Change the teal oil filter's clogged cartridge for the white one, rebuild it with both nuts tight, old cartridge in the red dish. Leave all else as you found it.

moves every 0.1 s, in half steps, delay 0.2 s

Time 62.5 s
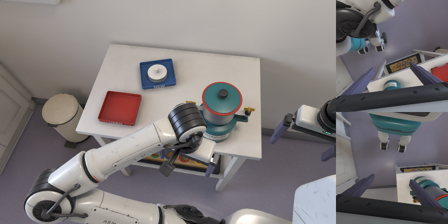C560 R581664311500600500408500540128e639610265 L500668303500600500408500539128e433618274

hold
R500494500 L500494500
R500482500e500482500 L500482500e500482500
R500464500e500464500 L500466500e500464500
R500454500e500456500 L500454500e500456500
R500450500e498456500 L500448500e502454498
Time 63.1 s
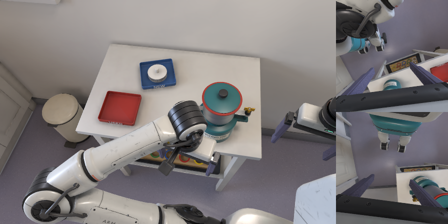C560 R581661311500600500408500539128e639608265 L500665303500600500408500539128e433617274

R500452500e498456500 L500452500e502456498
R500460500e500458500 L500460500e500460500
R500468500e502462500 L500470500e498464502
R500482500e504472502 L500482500e496474504
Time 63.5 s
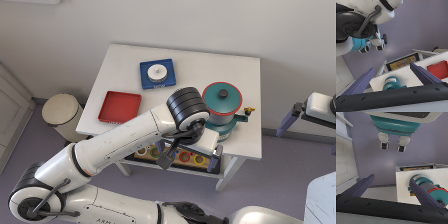C560 R581650311500600500408500539128e639598265 L500654303500600500408500539128e434607274

hold
hold
hold
hold
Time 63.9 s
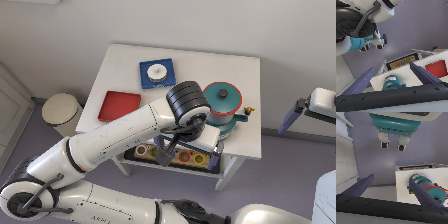C560 R581647311500600500408500539128e639592265 L500651303500600500408500539128e433601274

L500500500
B501500505
B505500519
B509500536
R498500502 L498500500 B512501551
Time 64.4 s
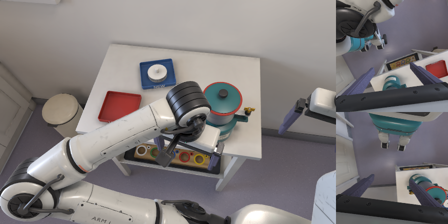C560 R581647312500600500408500539128e639592266 L500651303500600500408500539128e433601274

B514501560
B515501562
B514500557
R500500500 B512500546
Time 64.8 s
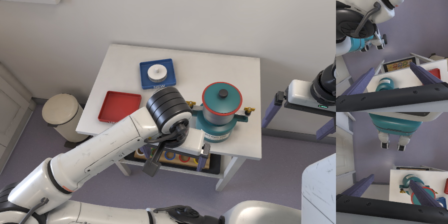C560 R572647319500600500404500528128e634592283 L492651301500600500404500528128e429602261

B508500531
L500500500 B503501514
R502500500
hold
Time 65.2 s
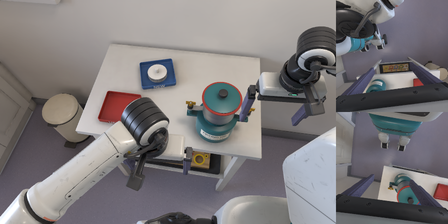C560 R557647327500600500401500511128e626592299 L482651296500600500401500511128e426602248

R502500500
L502500502
hold
hold
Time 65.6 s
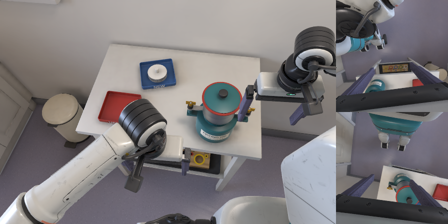C560 R557647327500600500401500511128e626592300 L482651295500600500401500511128e426602248

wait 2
L498500502500496498500
L496498506502490494500
L494498510502484490500
L494496512502480488500
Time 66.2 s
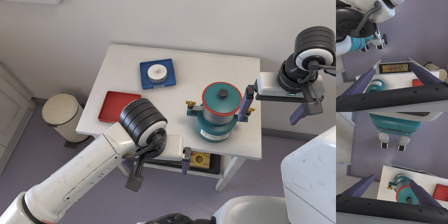C560 R557647327500600500401500511128e626592300 L482651296501600500400501509128e426602248

L492496514502476486500
L490498518500472484500e486532494
L490498522498468482500e484536496
L492500524498466480500
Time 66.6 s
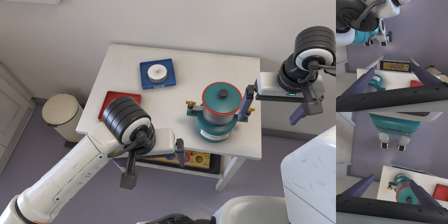C560 R557647327500600500401500511128e626592300 L480651298510599503401510494128e423608248

L492502528496464478500e480556510
L494504530494464476500e482560518
L496506532490464476500e486556526
L500508536486464478500e488556538
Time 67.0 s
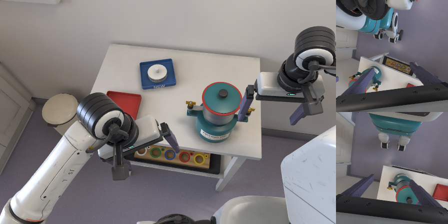C560 R557647327500600500401500511128e626593300 L478651304525597505408525469128e419618248

L506510538484466480500e491554548
L512512540482468482500e493550552
L516512544480470484500e499540558
L521510546478472488500e505534566
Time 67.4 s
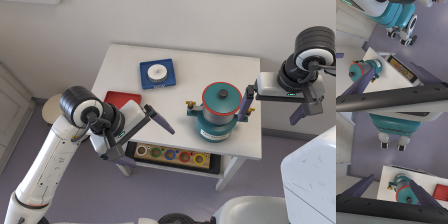C560 R557647327500600500401500511128e626592300 L479652311540591504426535443128e416631256

Re500500500 L528510544476472494500e511524572
Re498500500 L532510544476472500500e515510572
Re498500500 L533506546476472504500e521498574
Re500500500 L534506544478474510500e525486570
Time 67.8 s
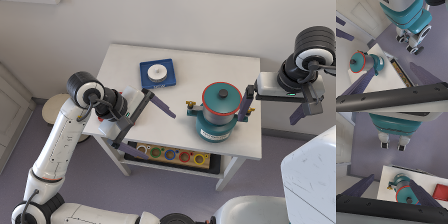C560 R557647327500600500401500511128e626592300 L483655321548588498444530423128e418639270

L532504540480474514500e527478564
L528500538484474518500e529468558
L524498536486472522500e531458552
L518496536490470524500e532454544
